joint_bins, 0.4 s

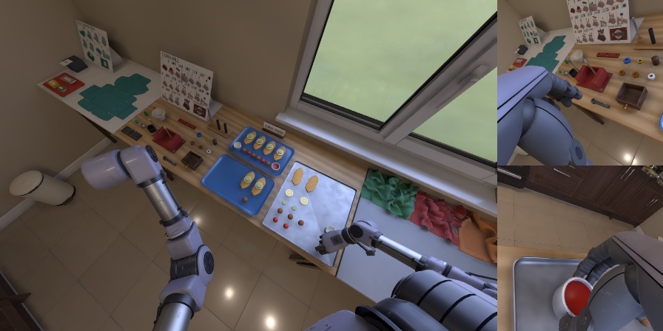R joints -48 48 107 84 -51 -100, 100 -377 32, 0 0 -100, 8 100 0, 44, tips 15 16 124, 23 75 125, 5 75 125, -11 40 61, -27 37 55. L joints 37 -18 97 -18 -96 -2, 608 166 390, 0 0 -100, -100 0 0, 96, tips 15 12 123, 26 -105 124, 5 -106 125, -16 -106 122, -40 -102 103. Torso joints 758. Base. Camera 219 -28 913, 44 -20 -88, -42 -91 0

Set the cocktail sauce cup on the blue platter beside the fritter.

124 146 161 117 134 169 77 128 128 128 128 128 128 128 128 128 128 128 127 128 129 127 128 128 128 128 128 128 255 128 128 128 128 128 128 128 128 128 128 128 128 128 128 128 128 128 128 128
